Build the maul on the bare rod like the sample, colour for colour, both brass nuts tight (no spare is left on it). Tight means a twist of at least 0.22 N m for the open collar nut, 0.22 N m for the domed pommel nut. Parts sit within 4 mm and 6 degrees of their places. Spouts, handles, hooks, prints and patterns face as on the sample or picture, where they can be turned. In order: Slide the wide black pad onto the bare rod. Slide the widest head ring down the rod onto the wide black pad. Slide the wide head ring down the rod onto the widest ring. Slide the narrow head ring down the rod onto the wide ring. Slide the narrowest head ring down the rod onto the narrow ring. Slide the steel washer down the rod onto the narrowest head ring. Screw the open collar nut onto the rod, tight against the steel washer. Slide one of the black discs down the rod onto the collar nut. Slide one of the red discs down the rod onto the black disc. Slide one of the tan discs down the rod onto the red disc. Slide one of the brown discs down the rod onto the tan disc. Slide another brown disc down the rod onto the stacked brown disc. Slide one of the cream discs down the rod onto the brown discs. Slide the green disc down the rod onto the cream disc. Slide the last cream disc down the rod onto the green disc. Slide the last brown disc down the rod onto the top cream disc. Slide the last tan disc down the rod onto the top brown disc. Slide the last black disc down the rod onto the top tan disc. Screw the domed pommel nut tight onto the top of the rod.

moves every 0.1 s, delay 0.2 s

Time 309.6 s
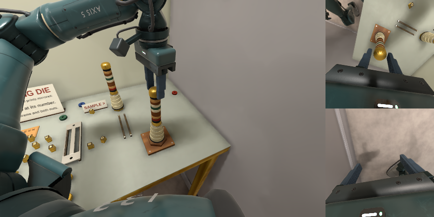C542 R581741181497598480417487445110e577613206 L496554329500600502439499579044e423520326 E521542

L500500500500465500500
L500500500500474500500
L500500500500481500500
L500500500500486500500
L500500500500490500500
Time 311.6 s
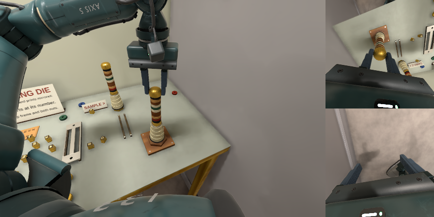C542 R581741181497598480417487445110e577613206 L496554329500600502401499512036e422517325 E521542

L500500499500509500500
L500500500500510500500
L500500500500510500500
L500500500500510500500
L500500500500510500500
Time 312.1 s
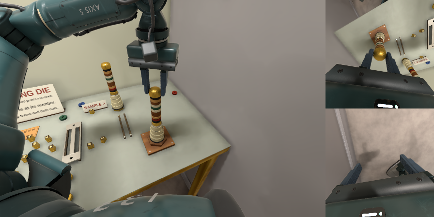C542 R581741181497598480417487445110e577613206 L496554329500600502403499526036e422517325 E521542

L500500500500510500500
L500500501500509500500
L500500501500509500500e500498499
L500500500500510500500
L500500500500510500500
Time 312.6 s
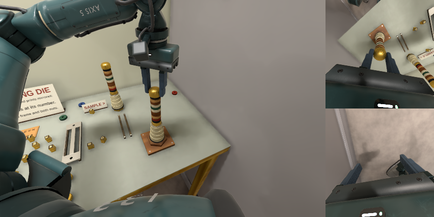C542 R581741181497598480417487445110e577613206 L496554329500600502409499542034e422518326 E521542

L500500500500510500500
L500500500500511500500
L500500500500509500500
L500500500500505500500
hold
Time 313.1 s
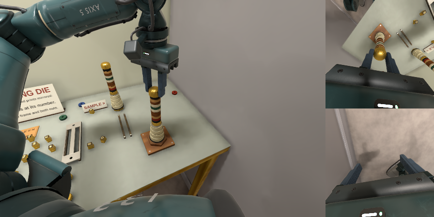C542 R581741181497598480417487445110e578613206 L496554329500600502418499557034e422518326 E521542

L500500500500502500500
L500500500500502500490
hold
L500500500500501500515
hold
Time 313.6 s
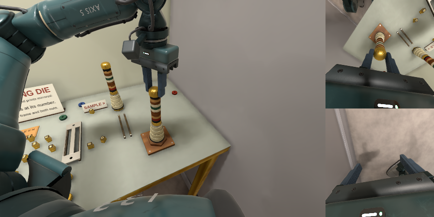C542 R581741181497598480417487445110e578613206 L496554329500600502420499559034e422518326 E521542

hold
hold
L500498500
L500491500
L501481499e501483495
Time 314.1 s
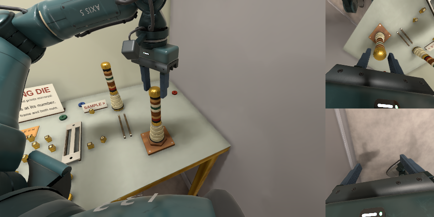C542 R581741181497598480417487445110e578613206 L496554329500600502420499560049e423518326 E521542

L502472498e503475493
L506469495e507472492
L514476488e514475494
L524484481e522480497
L532489474e530483500
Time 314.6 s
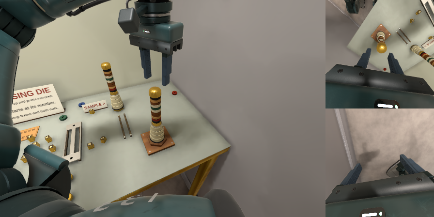C542 R581741181497598480417487445110e577613206 L498542327500600502420499560049e424509323 E521542

L535491471e534484500
L533493472e533486498
L528495477e528489497
L520496485
L511497491
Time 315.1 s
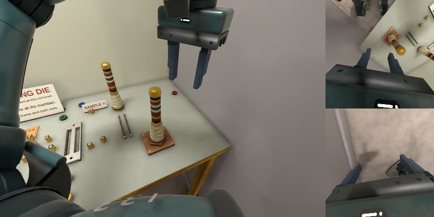C542 R581741181497598480417487445110e578613206 L515537313499600502420498560049e440500322 E521542

L504499496
L501500499
hold
hold
hold
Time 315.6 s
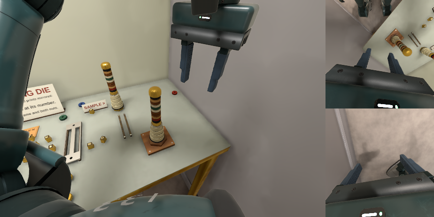C542 R581741181497598480417487445110e578613206 L519536310500600502420499560049e446497321 E521542

hold
hold
hold
hold
hold
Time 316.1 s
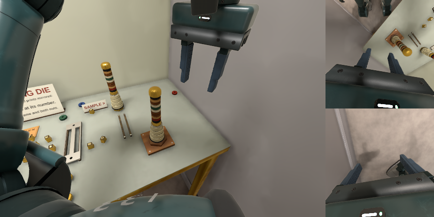C542 R581741181497598480417487445110e578613206 L519536310500600502420499560049e446497321 E521542

done
